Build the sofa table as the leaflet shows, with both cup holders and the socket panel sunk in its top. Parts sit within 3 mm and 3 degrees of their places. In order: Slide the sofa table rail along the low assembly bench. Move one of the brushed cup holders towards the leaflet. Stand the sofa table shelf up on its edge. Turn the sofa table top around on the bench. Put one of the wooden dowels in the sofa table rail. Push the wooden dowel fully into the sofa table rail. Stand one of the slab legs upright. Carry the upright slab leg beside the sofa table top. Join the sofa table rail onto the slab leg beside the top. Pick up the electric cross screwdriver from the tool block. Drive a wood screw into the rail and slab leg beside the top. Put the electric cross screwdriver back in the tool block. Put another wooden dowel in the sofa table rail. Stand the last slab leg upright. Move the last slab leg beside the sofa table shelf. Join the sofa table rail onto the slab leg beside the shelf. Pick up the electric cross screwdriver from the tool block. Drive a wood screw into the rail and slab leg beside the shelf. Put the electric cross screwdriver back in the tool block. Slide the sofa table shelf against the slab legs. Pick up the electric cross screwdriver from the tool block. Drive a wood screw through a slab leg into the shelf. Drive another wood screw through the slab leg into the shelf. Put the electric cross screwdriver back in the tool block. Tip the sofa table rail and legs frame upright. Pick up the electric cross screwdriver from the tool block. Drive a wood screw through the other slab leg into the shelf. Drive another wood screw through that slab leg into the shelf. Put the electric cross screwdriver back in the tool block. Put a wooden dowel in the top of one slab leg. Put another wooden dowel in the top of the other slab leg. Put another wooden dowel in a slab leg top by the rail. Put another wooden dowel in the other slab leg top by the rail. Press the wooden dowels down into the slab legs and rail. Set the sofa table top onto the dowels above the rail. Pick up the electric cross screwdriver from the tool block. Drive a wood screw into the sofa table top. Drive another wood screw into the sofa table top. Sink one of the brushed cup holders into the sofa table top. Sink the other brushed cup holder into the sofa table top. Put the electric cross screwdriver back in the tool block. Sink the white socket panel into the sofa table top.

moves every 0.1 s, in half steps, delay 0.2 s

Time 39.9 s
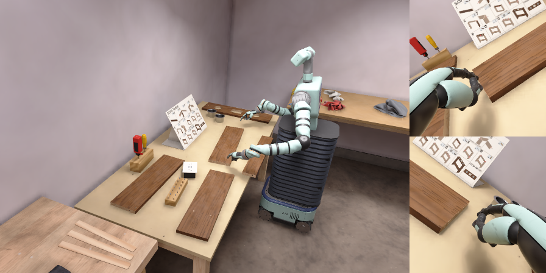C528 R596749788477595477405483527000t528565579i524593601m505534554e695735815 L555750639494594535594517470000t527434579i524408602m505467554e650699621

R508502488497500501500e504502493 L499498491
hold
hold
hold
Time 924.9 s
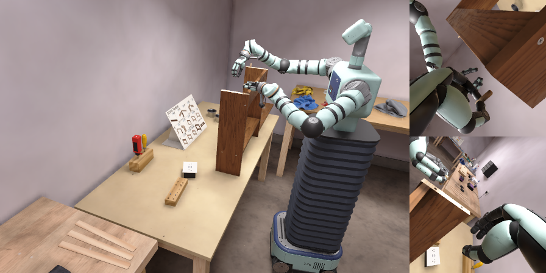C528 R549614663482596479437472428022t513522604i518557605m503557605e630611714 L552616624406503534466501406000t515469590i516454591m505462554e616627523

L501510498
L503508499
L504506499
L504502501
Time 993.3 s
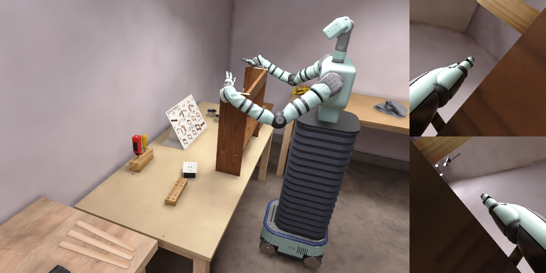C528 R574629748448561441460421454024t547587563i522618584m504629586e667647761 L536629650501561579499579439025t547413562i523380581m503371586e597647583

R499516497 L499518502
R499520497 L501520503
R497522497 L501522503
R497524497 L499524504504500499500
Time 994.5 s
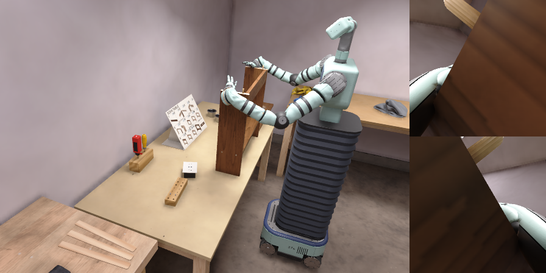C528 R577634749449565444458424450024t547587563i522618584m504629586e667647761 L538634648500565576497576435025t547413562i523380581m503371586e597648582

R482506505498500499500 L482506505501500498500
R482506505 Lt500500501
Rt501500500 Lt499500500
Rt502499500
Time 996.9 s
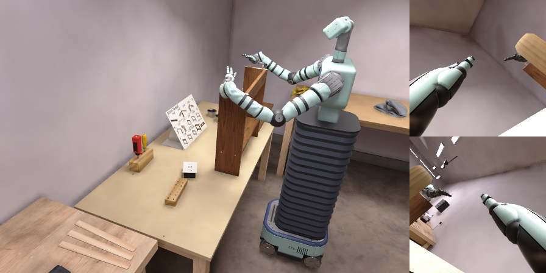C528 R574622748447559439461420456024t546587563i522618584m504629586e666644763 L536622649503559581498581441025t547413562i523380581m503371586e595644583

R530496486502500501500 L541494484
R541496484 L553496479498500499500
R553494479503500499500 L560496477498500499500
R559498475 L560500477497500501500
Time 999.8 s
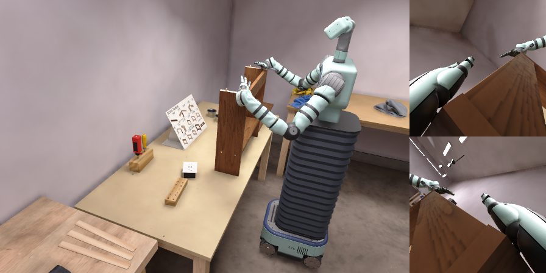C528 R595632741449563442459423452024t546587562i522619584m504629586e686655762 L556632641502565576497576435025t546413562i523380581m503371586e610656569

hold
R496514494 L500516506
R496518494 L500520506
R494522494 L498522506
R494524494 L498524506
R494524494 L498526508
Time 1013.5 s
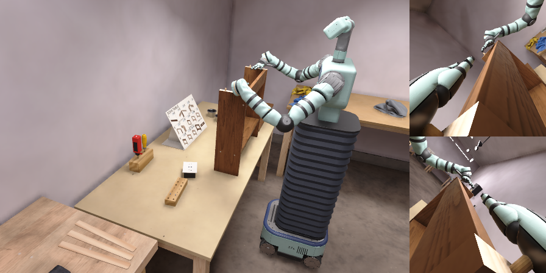C528 R592636739468584457450446432025t547587563i523621581m504629586e681642770 L554636644507584553489554416025t547413562i523380581m503371586e601644568

R501506496 L504506501
R501510496 L504510501
R502512494 L505512504
R500516494 L503516503
R497518495 L503518505
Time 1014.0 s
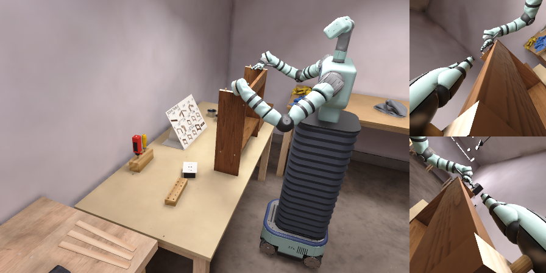C528 R592636739469585458450447431025t547587563i523621581m504629586e680642771 L554636644507585552489552416025t547413562i523380581m503371586e600644568

R496522494 L502522507
R494524492 L501524509
R494526492 L501526509
R492526491 L501526511
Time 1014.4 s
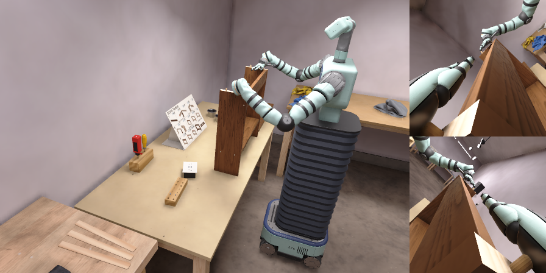C528 R593637739470586459449449430025t547587563i523621581m504629586e680642771 L555637643507586550488551415025t547413562i523380581m503371586e600644568

hold
R490526493 L498526512
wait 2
R488526492
L498526514
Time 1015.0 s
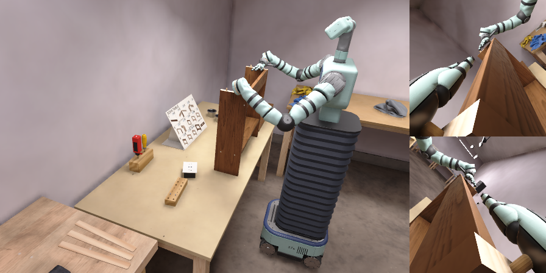C528 R593637739471587460449451430025t547587563i523621581m504629586e681641771 L555637643507587549488549414025t547413562i523380581m503371586e600643567

R488528492 L496528513
R486530491 L495530515
hold
R486530491 L497530516
hold
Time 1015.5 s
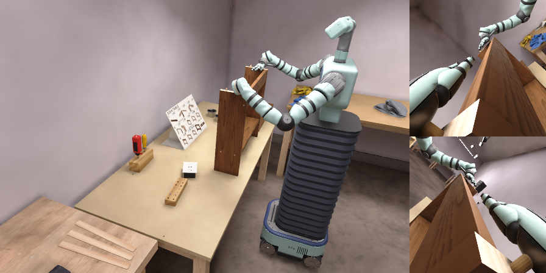C528 R593637739471587460449451430025t547587563i523621581m504629586e680641771 L555637643507587548488549414025t547413562i523380581m503371586e600643568

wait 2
R488530492 L498530514
L496532513
R487532496 L494532511
R489532496 L493532510
R488532498 L493532508
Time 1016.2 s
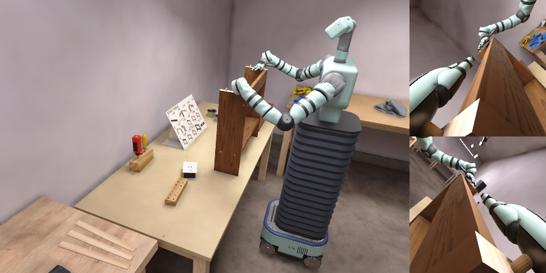C528 R593638739471587461449451430025t547587563i523621581m504629586e680641771 L555637643507588548488548413025t547413562i523380581m503371586e599643568

R488530498 L493532508
L494530506
hold
R490524493
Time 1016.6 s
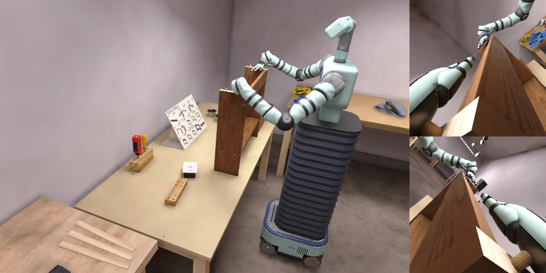C528 R593638740471588462448452429025t547587563i523621581m504629586e680640771 L554638643506588547488547413025t547413562i523380581m503371586e599642568

hold
hold
R494506487 L498520506
R493496489 L498510506
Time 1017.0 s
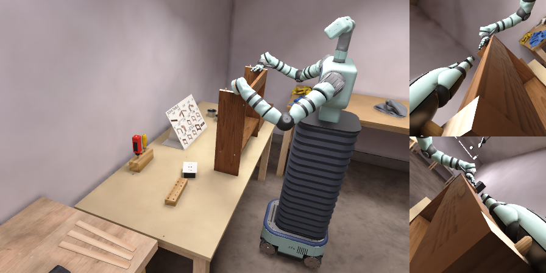C528 R592640741470586459449449430025t547587563i523621581m504629586e680642770 L554638643506588547489547413025t547413562i523380581m503371586e599642568

R493482489 L496494505
R497470489 L501482504
R507470492 L509474499
R517478493 L518476495
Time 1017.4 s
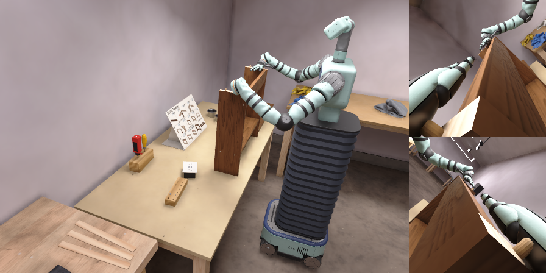C528 R591638740469585456450447432025t547587563i523621581m504629586e680642770 L553637644507587550489550414025t547413562i523380581m503371586e600643568

R519490494 L518488495
R512500495 L511500497
R504508499 L504508499
R500510500 L500512500
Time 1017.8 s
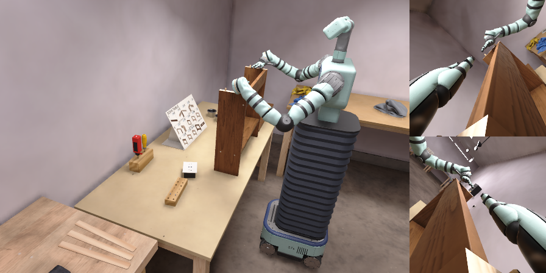C528 R593634738467584457450446432025t547587563i523621581m504629586e681641771 L555634644507584554490554416025t547413562i523380581m503371586e600643567

R498510499 L500510500
R501510498e497512491 L501508498
R503508499 L503510499
R501512498 L501514498
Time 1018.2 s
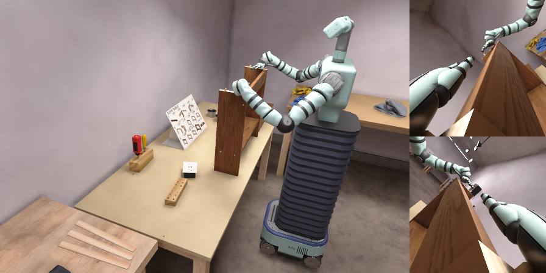C528 R593636738467584456450445433025t547587563i523621581m504629586e682643771 L555636644507584554490554417025t547413562i523380581m503371586e601645567

R498514499 L500514500
R497516497 L499516502
R497514497
hold
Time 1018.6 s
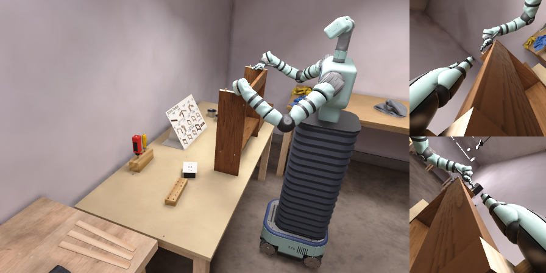C528 R593636738468585458450447431025t547587563i523621581m504629586e681643770 L555636643506585552489552415025t547413562i523380581m503371586e601644567

hold
R497518497 L499520504
R497526497 L499526504
R495532496 L499532504
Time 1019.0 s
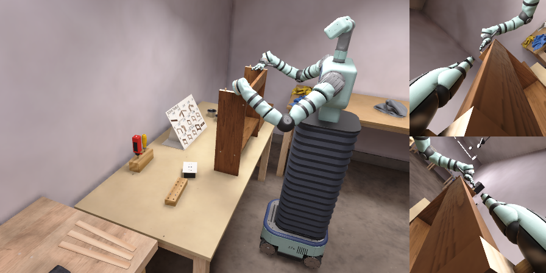C528 R593637739469586459449449431025t547587563i523621581m504629586e681642771 L555637643506586550488551415025t547413562i523380581m503371586e601643567

R492538498 L496538507
R489542496 L493542508
R489500503498500499500 L490500505501500498500
hold
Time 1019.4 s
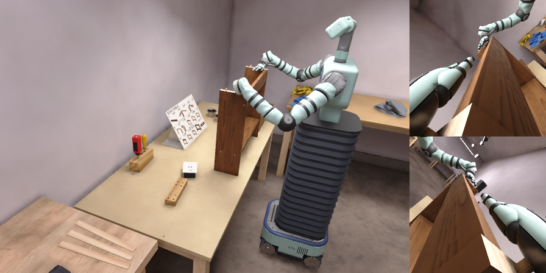C528 R594638739470588462449452429025t547587563i523621581m504629586e681641771 L556638642505588548488548413025t547413562i523380581m503371586e600643567

hold
hold
hold
R514486494496500505500 L514486494506498502500
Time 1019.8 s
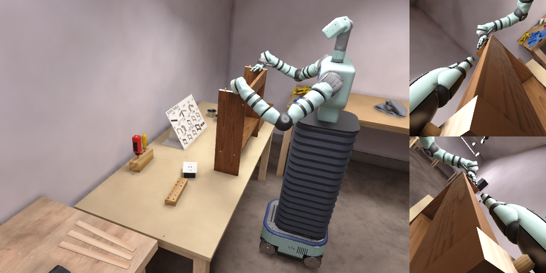C528 R591639740472588462448452429025t547587563i523621581m504629586e680641771 L553638644507589546488546412025t547413562i523380581m503371586e599642567

R510482495496500505500 L511482497508498501500
R508478496494502504500 L509478499511500499500
R506474496492502506500 L506476500511500497500
R506478494492500506500 L506478500509498499500
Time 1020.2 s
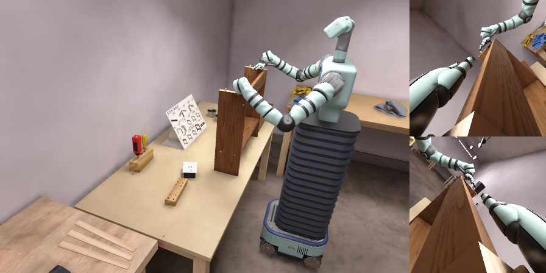C528 R594636738469586460449449431025t547587563i523621581m504629586e681642771 L556635643505586551489551415025t547413562i523380581m503371586e601643566

R508482494494500504500 L509484499506498500500
L509490499
L505494497
hold
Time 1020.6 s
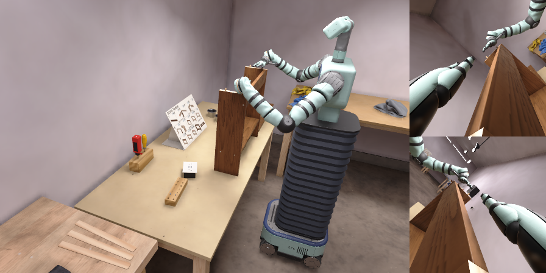C528 R594631738465583456451444434025t547587563i523621581m504629586e683642771 L557632643506583556490556418025t547413562i523380581m503371586e602644565

hold
hold
hold
R503486499 L504486499
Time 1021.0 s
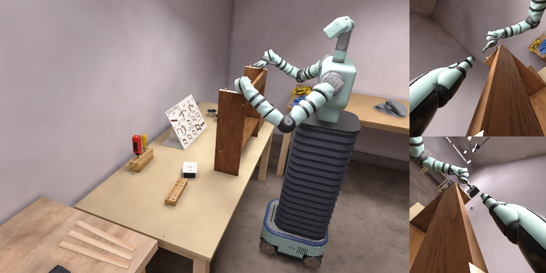C528 R595631737465583456451444434025t547587563i523621581m504629586e683642771 L557631643506583556490556418025t547413562i523380581m503371586e602644565

R504476499 L504476499
R504472499 L503474499
R503474499 L503476497
R503484499 L503484499
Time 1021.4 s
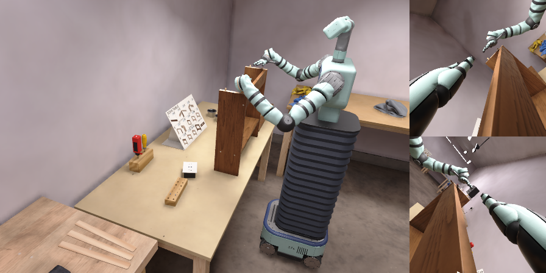C528 R595628738465583456451444434025t547587563i523621581m504629586e682641772 L557628643506583556490556418025t547413562i523380581m503371586e601642565

hold
L503496499
hold
L503498499 B501500500
B509500500
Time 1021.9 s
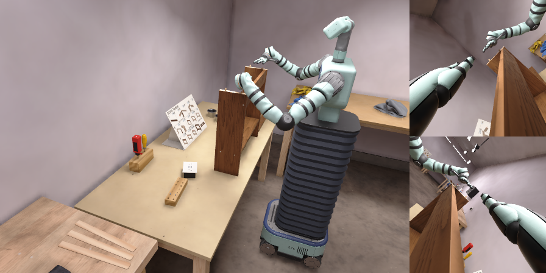C528 R595626738466583456451444434025t547587563i523621581m504629586e682639773 L557626643506583556490556418025t547413562i523380581m503371586e600640565

B523500500
B535500499
B540500499
B538500500
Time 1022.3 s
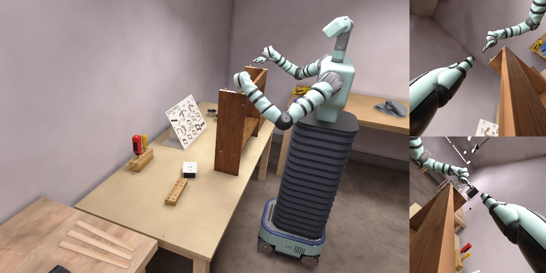C528 R591625739465582456451444433025t547587563i523621581m504629586e677639774 L553625644505583556489556418025t547413562i523380581m503371586e595641566

B529500500
B513500499
hold
hold
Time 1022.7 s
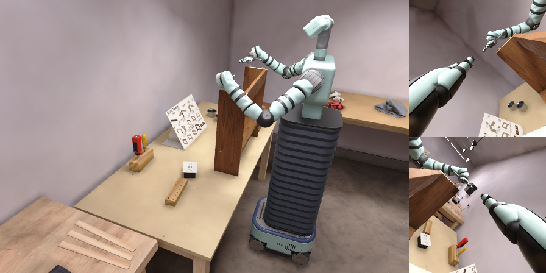C528 R571627747466583455450444434025t547587563i523621581m504629586e663639780 L533627652507583555491556418025t547413562i523380581m503371586e580641572

hold
hold
hold
hold
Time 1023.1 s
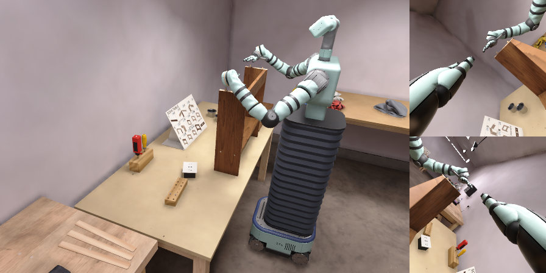C528 R579625744465583456451444434025t547587563i523621581m504629586e663639780 L540625650505583556489556418025t547413562i523380581m503371586e580641572

hold
hold
hold
R508502496 L509502497
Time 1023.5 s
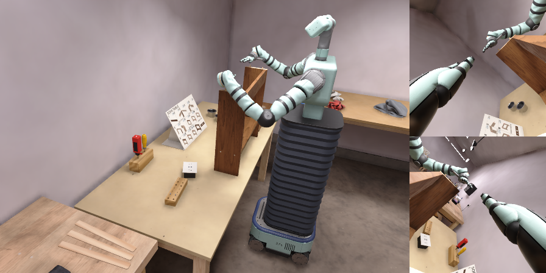C528 R574626746466583455450444434025t547587563i523621581m504629586e662639780 L536626652506583556490556418025t547413562i523380581m503371586e580641572

R496514499501500498500 L497514501498500499500
R489526501 L491526503
R489530503503500499500 L492532504498500499500
R493526502503500499500 L497526503497500501500
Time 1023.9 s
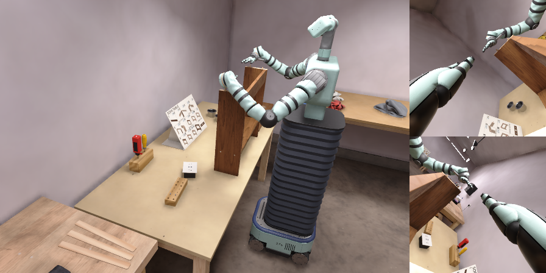C528 R575628745466583456450444434025t547587563i523621581m504629586e662640780 L537628651506583555490556417025t547413562i523380581m503371586e580641572

R501518498 L503516499
R505512497 L505512497
R507508498 L505508497
R503508499 L503508499
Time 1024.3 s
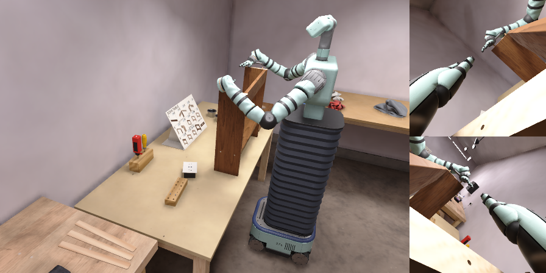C528 R573634745467584457450445433025t547587563i523621581m504629586e662642778 L536634652506584554490555417025t547413562i523380581m503371586e582644573

R500510500 L500510500
R498512499 L499512502
R498514499 L499512504
L499512504
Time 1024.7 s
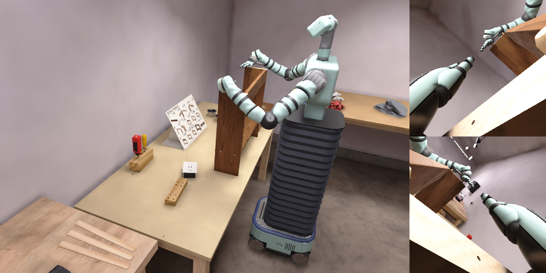C528 R574635746467585458450447432025t547587563i523621581m504629586e662642778 L536635651506585553489553416025t547413562i523380581m503371586e582644573

L499510504505500497500
L499510504
hold
L499510504
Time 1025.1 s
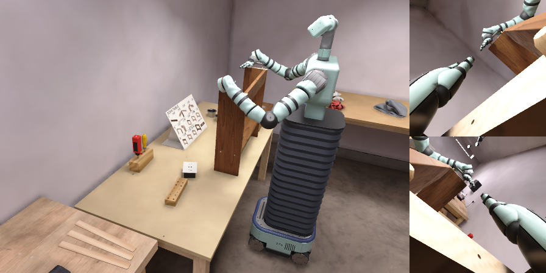C528 R574636746468585459449448431025t547587563i523621581m504629586e662642779 L536636651505586551489552415025t547413562i523380581m503371586e581643573

R495518496 L498518506
R490524497 L496524507
R490532499 L494532506
R488538498 L491538508
R486540498 L491540510
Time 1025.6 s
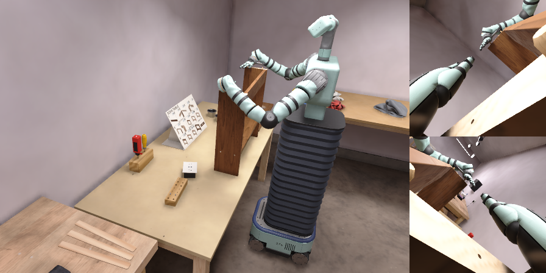C528 R574636746468586460449449431025t547587563i523621581m504629586e662641779 L536636651505586551488551415025t547413562i523380581m503371586e581643574

R486540498 L490540511
R486538498 L490538511
R489502503498500499500 L490502505501500498500
hold
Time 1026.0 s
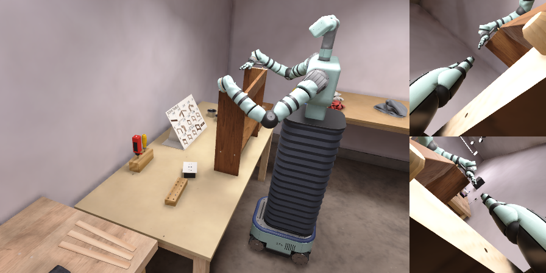C528 R574638747470588463448452429025t547587563i523621581m504629586e661641779 L536638650504588548488548413025t547413562i523380581m503371586e581643574

hold
R503496499 L503498499
hold
hold
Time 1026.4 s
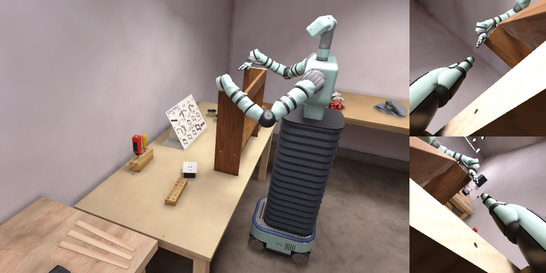C528 R572638747472589464447454428025t547587563i523621581m504629586e661640779 L534638651504589545488545412025t547413562i523380581m503371586e580641573

R503494499494500504500 L502496501507500498500
R503486497490500505500 L504486499511500497500
R506476496487502508500 L507478498516500497500
R507472492487500508500 L509474499516500497500
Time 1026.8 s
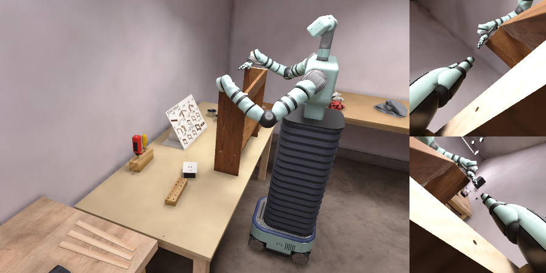C528 R573638747470588462448452429025t547587563i523621581m504629586e661640779 L534638651504588547488548413025t547413562i523380581m503371586e580642573

R506480494492500506500 L508480501511500497500
R503490497 L504490499
hold
hold
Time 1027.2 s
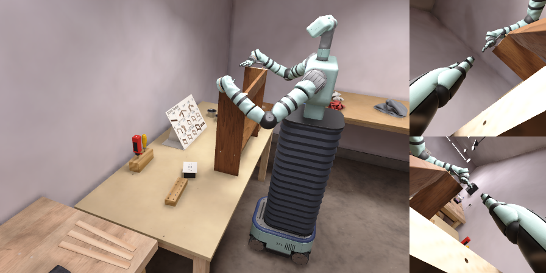C528 R573633746466583455451444434025t547587563i523621581m504629586e662642778 L536633651506583556490556418025t547413562i523380581m503371586e581644573

hold
hold
R504486499 L503484499
R504470499 L503470499
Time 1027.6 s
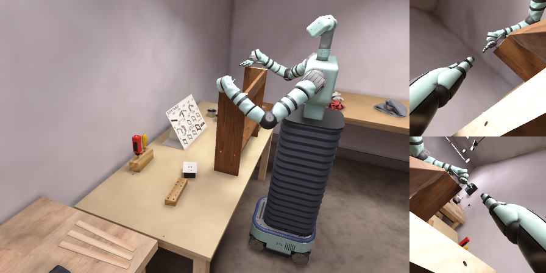C528 R573633746466583455451444434025t547587563i523621581m504629586e662642778 L535633651507582556490557418025t547413562i523380581m503371586e581644573

R503454499 L503456499
R502446501 L503446499
R502452501 L503452497
R503466499 L503464497
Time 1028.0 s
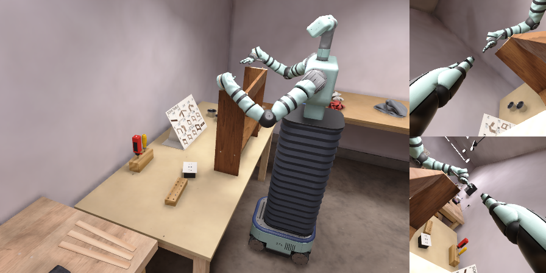C528 R573627746466583455451444434025t547587563i523621581m504629586e661639780 L535627651507583556490556418025t547413562i523380581m503371586e579640573

R504480499 L503480499
hold
hold
hold
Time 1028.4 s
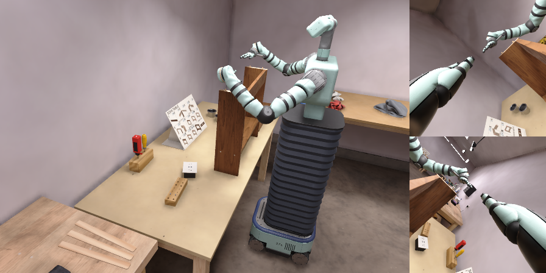C528 R573620746466583455451444434025t547587563i523621581m504629586e659634782 L535620651507583556490556418025t547413562i523380581m503371586e577636572

R502496501500502500500 L504496501500496500500
R503494503501506498500 L509494505498492499500
R506492508501510498500 L513492511499488497500
R508490513501514498500 L518490516497482497500
